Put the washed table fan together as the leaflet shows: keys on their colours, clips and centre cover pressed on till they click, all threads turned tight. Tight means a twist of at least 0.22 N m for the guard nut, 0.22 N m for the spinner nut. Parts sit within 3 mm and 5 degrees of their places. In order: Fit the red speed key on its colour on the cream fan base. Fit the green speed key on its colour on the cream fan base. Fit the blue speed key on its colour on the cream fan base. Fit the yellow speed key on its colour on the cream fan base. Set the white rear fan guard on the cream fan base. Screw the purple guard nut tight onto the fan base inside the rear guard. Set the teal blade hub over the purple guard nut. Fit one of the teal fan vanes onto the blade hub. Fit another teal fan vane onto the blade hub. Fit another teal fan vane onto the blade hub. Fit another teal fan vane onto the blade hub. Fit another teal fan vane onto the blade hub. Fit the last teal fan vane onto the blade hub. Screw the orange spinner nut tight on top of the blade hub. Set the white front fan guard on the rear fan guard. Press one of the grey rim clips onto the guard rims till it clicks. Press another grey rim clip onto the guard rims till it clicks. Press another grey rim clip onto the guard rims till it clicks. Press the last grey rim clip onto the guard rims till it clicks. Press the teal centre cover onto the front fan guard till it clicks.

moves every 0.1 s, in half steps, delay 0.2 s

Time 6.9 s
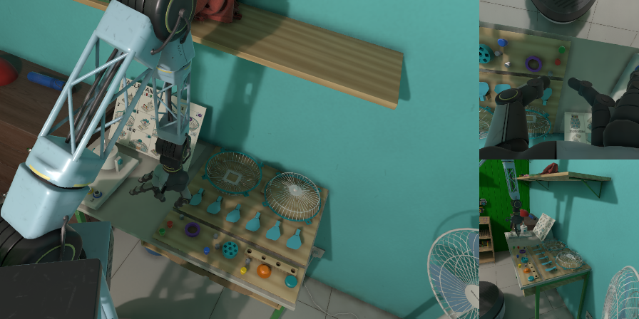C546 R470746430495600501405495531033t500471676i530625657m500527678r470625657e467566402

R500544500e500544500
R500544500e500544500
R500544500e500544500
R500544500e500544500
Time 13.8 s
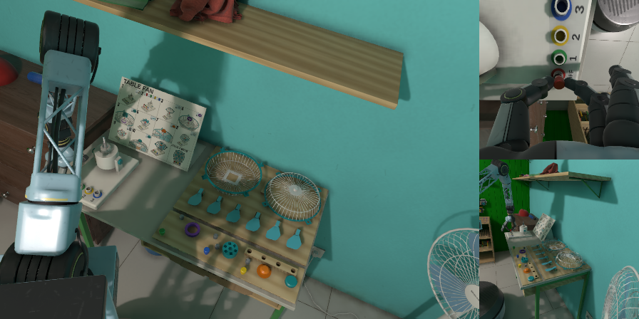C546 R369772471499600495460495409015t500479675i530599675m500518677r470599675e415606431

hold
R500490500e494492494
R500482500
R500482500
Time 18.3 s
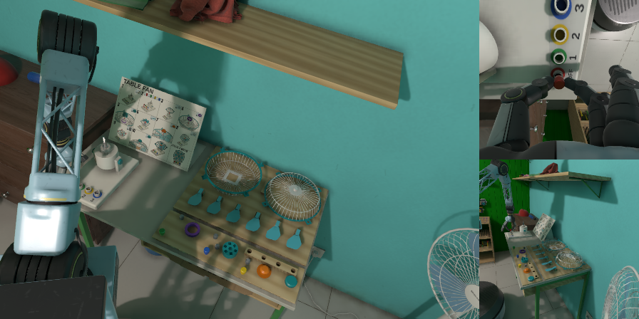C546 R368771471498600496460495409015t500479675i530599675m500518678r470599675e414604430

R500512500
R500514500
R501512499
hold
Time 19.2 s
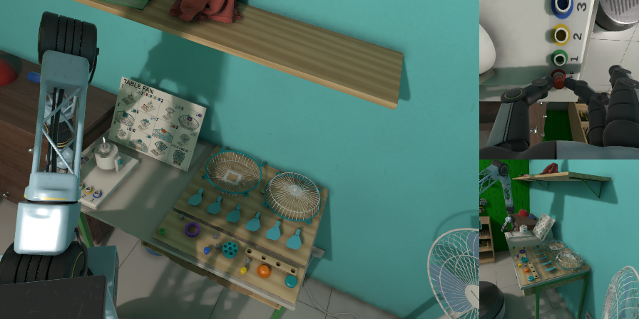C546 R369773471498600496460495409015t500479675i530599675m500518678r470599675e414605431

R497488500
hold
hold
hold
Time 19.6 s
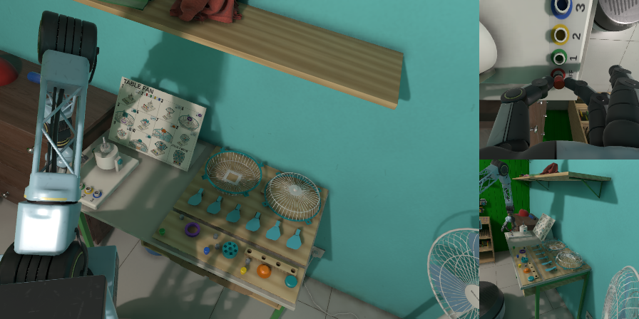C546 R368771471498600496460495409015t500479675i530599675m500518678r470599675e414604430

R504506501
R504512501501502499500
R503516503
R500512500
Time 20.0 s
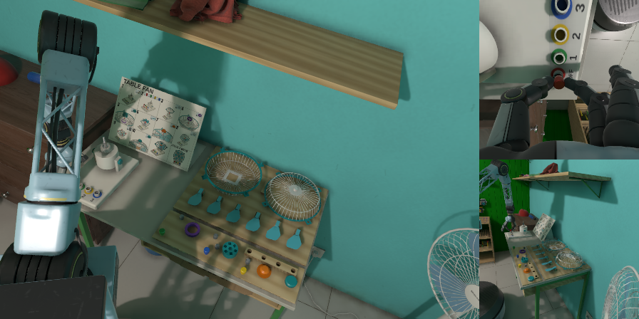C546 R369772471498600496459496409015t500479675i530599675m500518678r470599675e414605431

hold
hold
hold
R500494500
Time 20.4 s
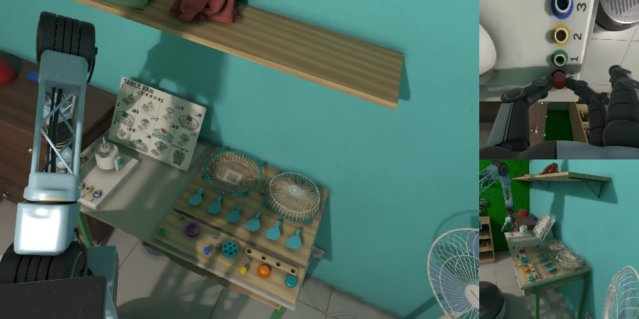C546 R369773471499600496459496409015t500480675i530599675m500518678r470599675e413605431

R500484500
hold
R500488500
hold
R500496500
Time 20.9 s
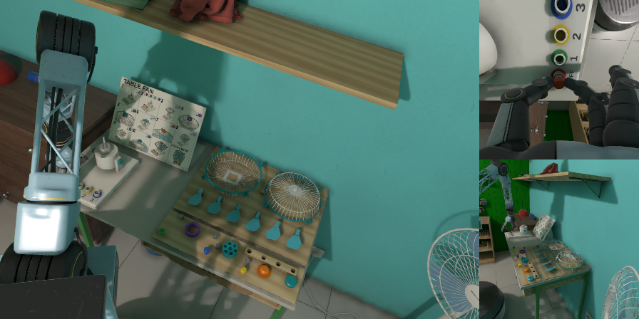C546 R369772471499600496459496409015t500479675i530599675m500518678r470599675e413604430

hold
R500502500
R500508500
R500512500
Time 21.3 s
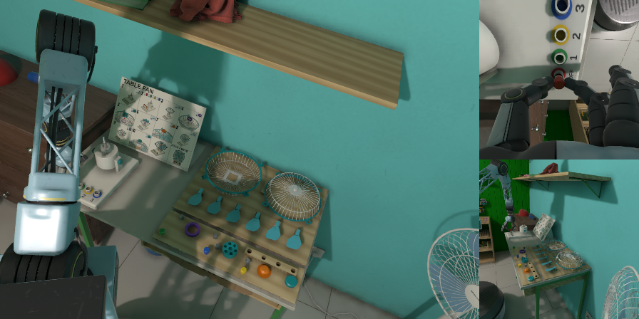C546 R368771471499600496459496409015t500479675i530599675m500518678r470599675e413604430

R500514500
R501514499
R500514500
R500514500
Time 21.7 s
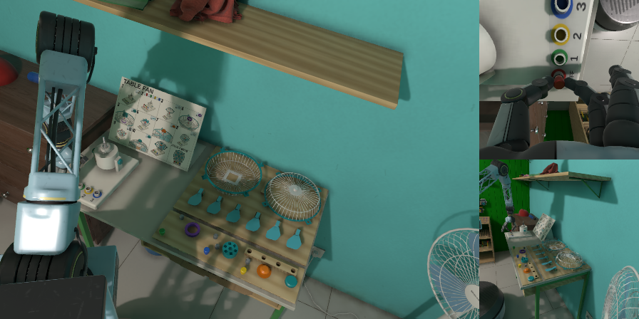C546 R368773471499600496459496409015t500480675i530599675m500518678r470599675e413606431

R500510500497500500500
hold
hold
hold
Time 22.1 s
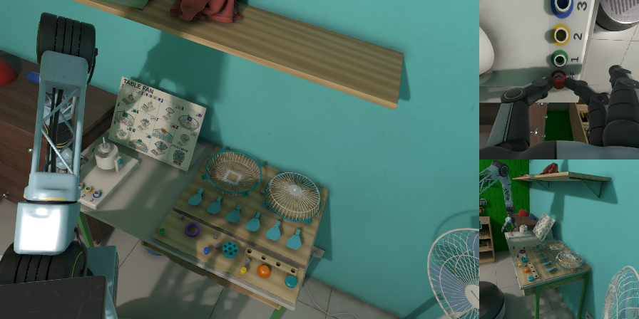C546 R369774471499600495459495409015t500480675i530599675m500518677r470599675e413607432

R500514500
R500520500
R499520499
hold
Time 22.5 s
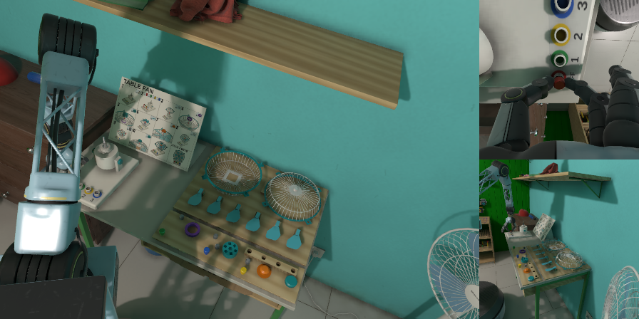C546 R368775471499600495459495409015t500480675i530599675m500518677r470599675e413608433

hold
R499510499t500513495m500479491
R500506497t500504499m500492498
Rt500499500m500500501
R499504499m500501500
R500500500t500499500
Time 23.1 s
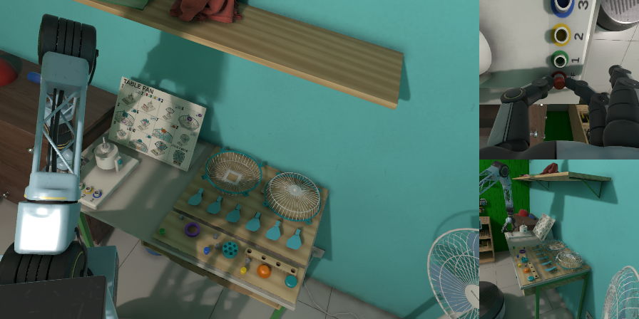C546 R368775471499600495459495409017t500479675i530599675m500519678r470599675e413608433

R500492500t500501500m500499499
R501472499t500499500m500500499
R507454496t500495500i500503498m500504500r500503498
R535448481t500492500i500514492m500508500r500514492
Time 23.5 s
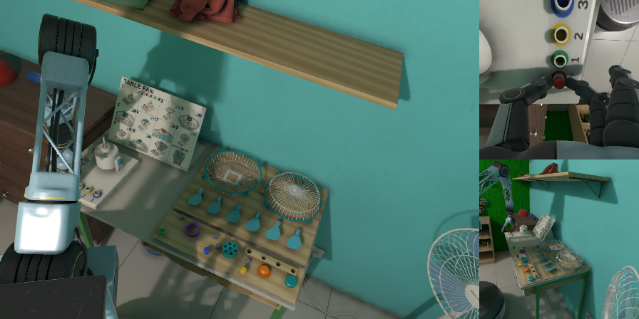C546 R368774471499600495459495409020t500477675i530599675m500521678r470599675e413606432

R567460465t500493500i500519487m500507500r500519487
R600478449t500496500i500518487m500504500r500518487
R617492440500502500500
R626502436i500508493r500508493
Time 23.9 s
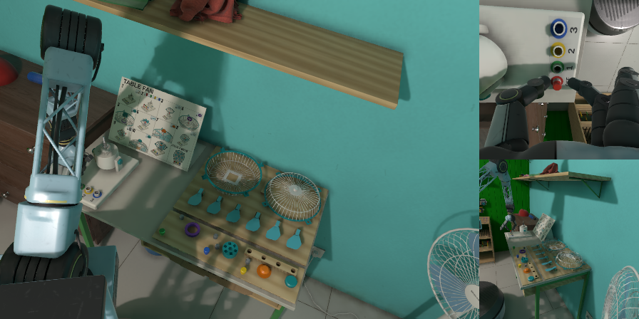C546 R380765465499600495459495409034t500471676i530613666m500528678r470613666e422597424

R628504435i500508493r500508493
R629504433500502500500
R629504433i500507494r500507494
R629504433499502499500i500507494r500507494
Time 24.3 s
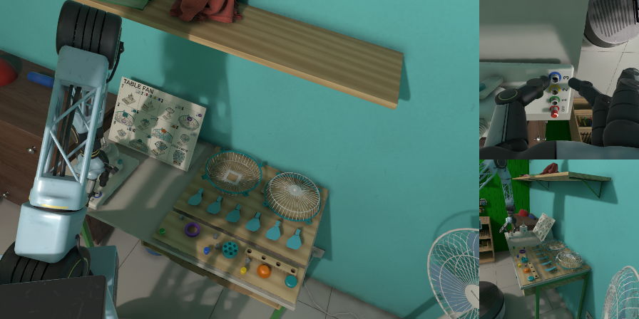C546 R409766450498600496457496410034t500470675i530619662m500528678r470618662e435591417

R628504435499502499500i500503497r500503497
R625504437i500505496r500505496
R618504439499502499500
R608504443499504499500
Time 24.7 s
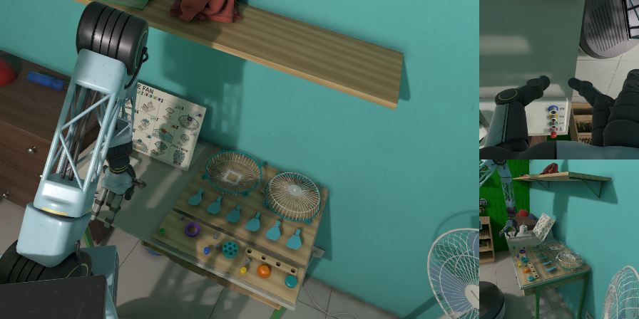C546 R431767439498600496457496410034t500470675i530622659m500528678r470622659e450588408

R598502451i500501499r500501499e552494464
R586504455e546498467
R576504462499502499500e543500473
R562508468e535504481
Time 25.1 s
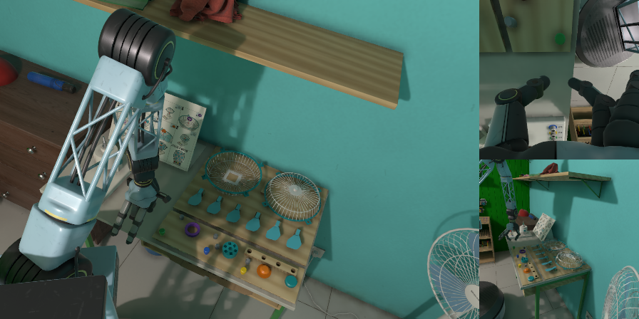C546 R452767428498600496455495411034t500470675i530625657m500528678r470625657e462587401

R549510475
R534516483
R521518490
R510512496
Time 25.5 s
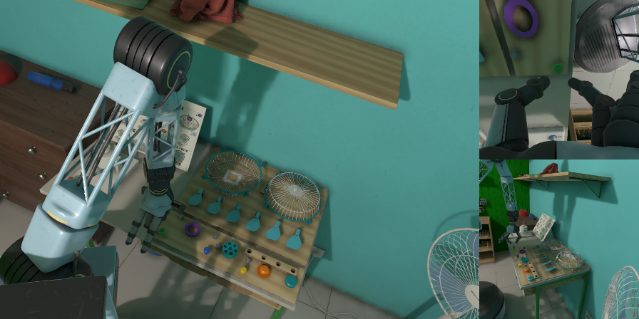C546 R463770422498600495454495411034t500470675i530625657m500528678r470625657e468588398

hold
R500500500
hold
hold
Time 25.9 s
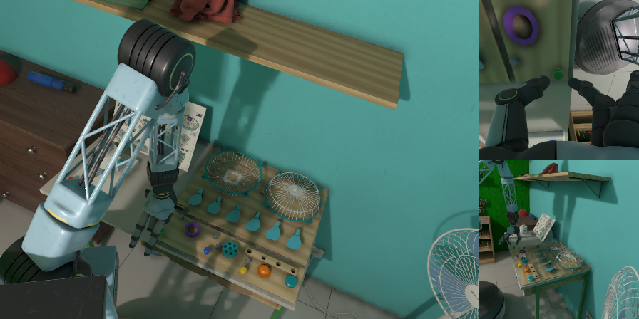C546 R464771422498600495454495411034t500470675i530625657m500528678r470625657e469589399

hold
R501512499501502501500
R501526499
R499532499
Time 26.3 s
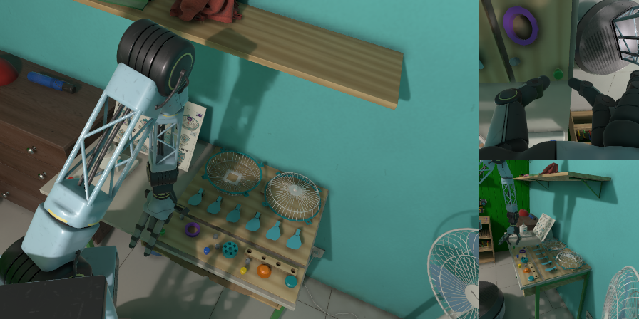C546 R464773422498600496454495412034t500470675i530625657m500528678r470625657e469590400

R499530501
R500526500
R500520500t500501500m500499500
R501512499t500504500m500496500
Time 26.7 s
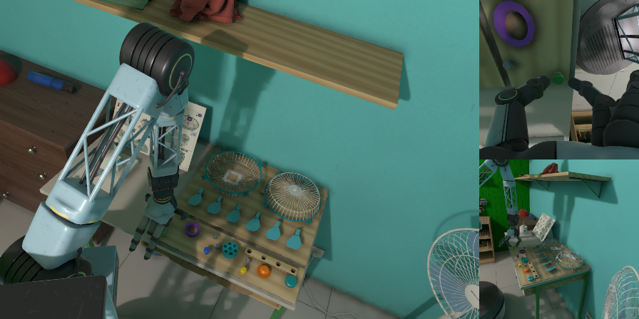C546 R464778422498600496454495412034t500470675i530625657m500528678r470625657e468595407

R499506499t500508500m500493500
Rt500503500m500498500
R500502500t500504499i500498502m500493498r500498502
Rt500500501i500500501m500500501r500500501
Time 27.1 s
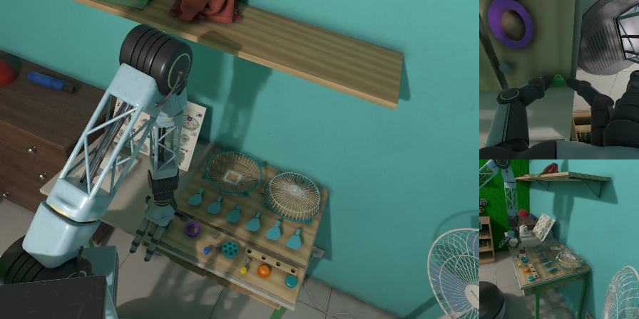C546 R464780422498600496454495412024t500475675i530625657m500523677r470625657e467596409

Rt500504501m500497501
Rm500498501
Rt500502499m500497499
Rt500509497i500499501m500486495r500499501
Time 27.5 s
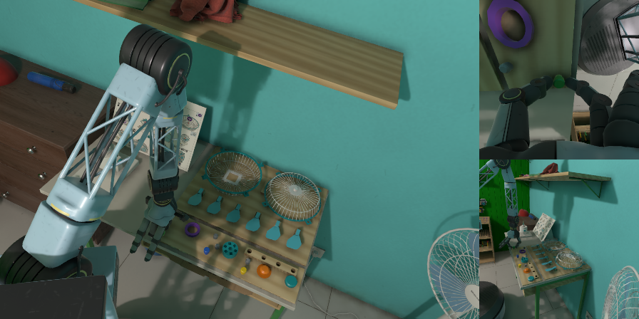C546 R464780422498600496454495412020t500477676i530623658m500521678r470623658e467596409

R496490501t500516493i500495504m500476489r500495504
R492472503t500519492i500491507m500472487r500491507
R473458513i500491507m500473488r500491507
R445460528i500492506r500492506
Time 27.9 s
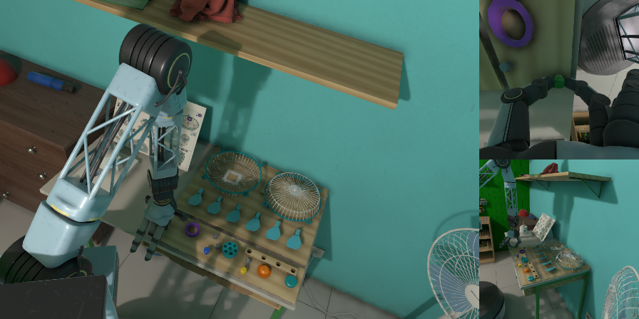C546 R463777422498600496454495412015t500479675i530617664m500518677r470617664e467594407

R419470544500498500500i500492505r500492505
R403480551i500492505r500492505
R397484554500498500500i500492505r500492505
R396486555i500492505r500492505
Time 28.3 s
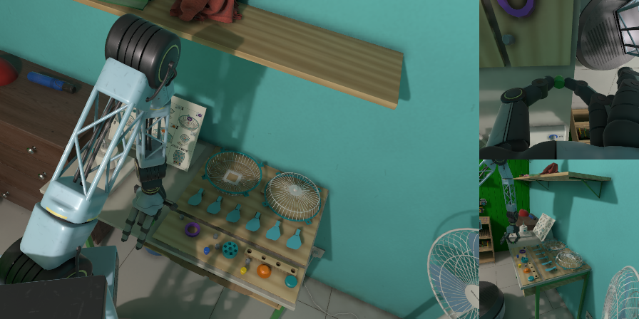C546 R449771430498600496454496411015t500480675i530608670m500518677r470608670e458590406

R395488554500498500500
R395488554
R395488554501496501500
R396488555
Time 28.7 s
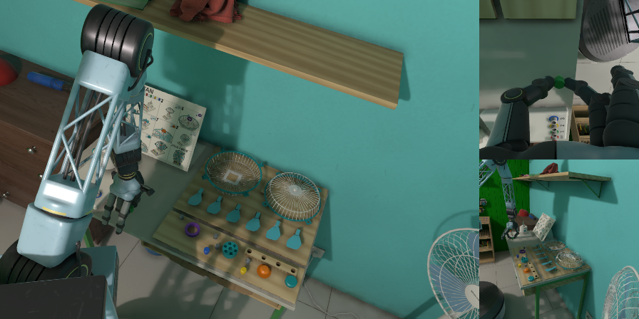C546 R428769441499600496455496411015t500480675i530601674m500518677r470601674e445590412

R395488554e444508523
R396488555500498500500e444510523
R396488555500496500500e447512523
R402488552
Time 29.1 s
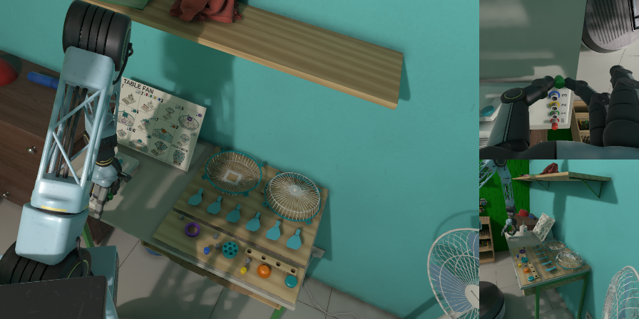C546 R406766452499600496457496410015t500480675i530600674m500518677r470600675e434591416

R409490548501498501500
R417492542501498501500
R430496535
R442502531
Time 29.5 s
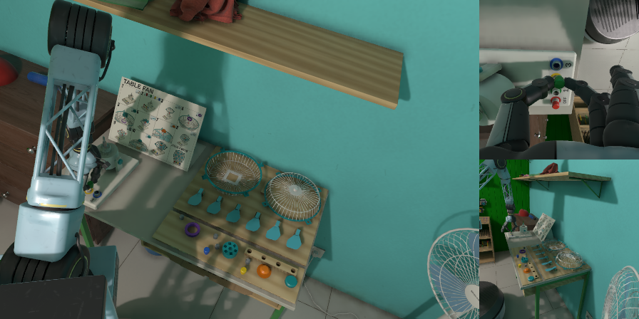C546 R386764462499600496458496409015t500480675i530600674m500518677r470600675e425594421

R455508523
R471512516501498501500
R485514507
R494508503
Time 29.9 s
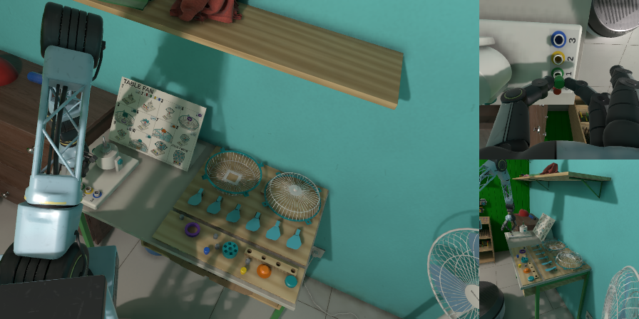C546 R378765467499600496459496409015t500480675i530600674m500518677r470600675e420598424

R499502501500500500500
hold
hold
R503510500
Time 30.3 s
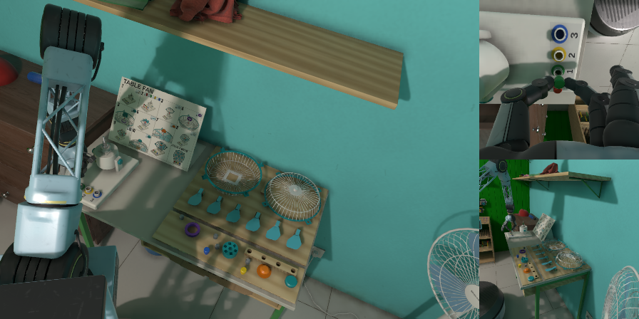C546 R377766467499600496459496409015t500480675i530600674m500518677r470600675e419599425

R503522500
R503530500
R500528500
R500520500
R500514500
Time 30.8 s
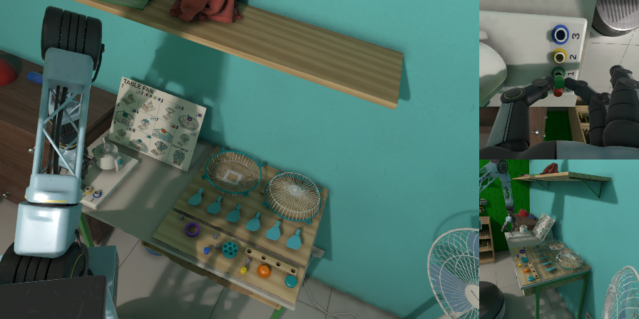C546 R378771467499600496459496409015t500480675i530600674m500518677r470600675e418602428

R500508500
hold
hold
hold
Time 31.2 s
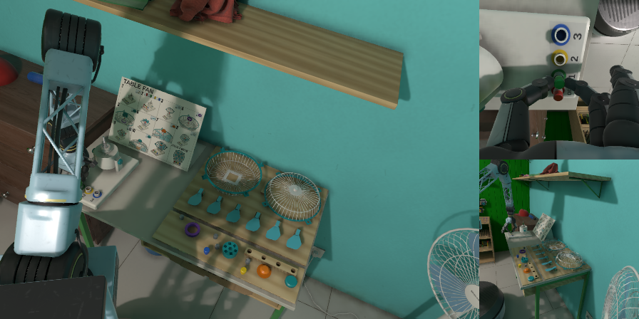C546 R378773467499600496459496409015t500480675i530600674m500518677r470600675e417603429

R500510500
R500518500
R500520500
R501520499
hold
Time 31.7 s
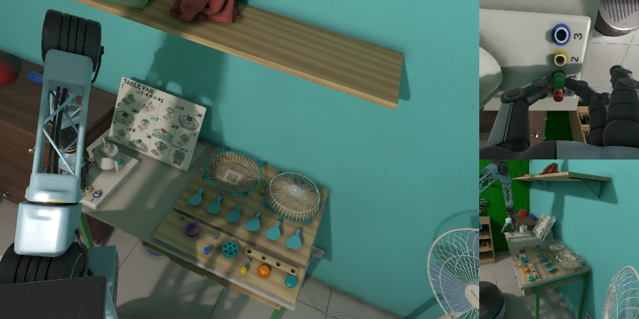C546 R378774467499600496459496409015t500480675i530600674m500518677r470600675e417604430

hold
R500508500t500513495m500479492
R501506499t500504499m500493498
R501504499t500499500m500500501
R500502500m500501500
R500500500t500499500
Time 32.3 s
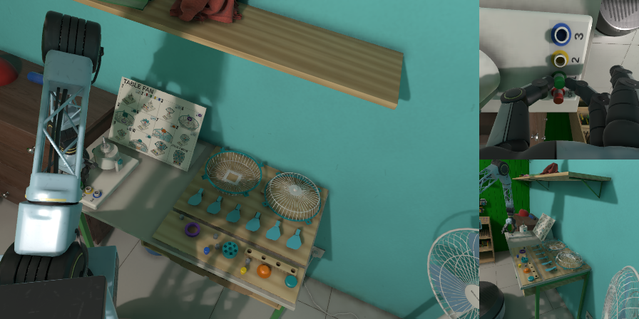C546 R378775467499600496459496409018t500478675i530600674m500520678r470600675e417604430

R500492500t500501500m500499499
R501472499t500499500m500500499
R507454496499502501500t500495500i500503498m500504500r500503498
R532450484499508501500t500493500i500513492m500507500r500513491
R562458471500514500500i500518488m500506501r500515491
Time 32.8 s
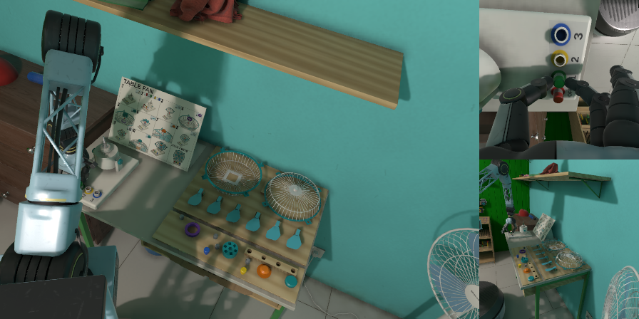C546 R378772467499600496459496409020t500477675i530600674m500521677r470600675e419601427

R593476456500520500500i500518487r500516489
R611490446500526500500r500513490
R624502442497532500500i500508494r500509492
R625502440497534500500r500506495
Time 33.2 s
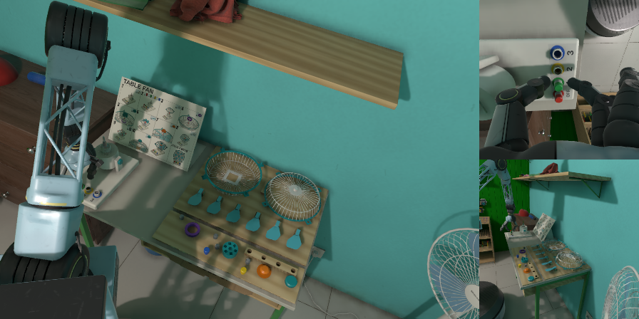C546 R391765460498600497449496414032t500471675i530618662m500527678r470617664e428593419

R625504440499536499500i500502498
R624504439500538500500i500501499
R624504439500540500500i500503497
R626504439499542499500
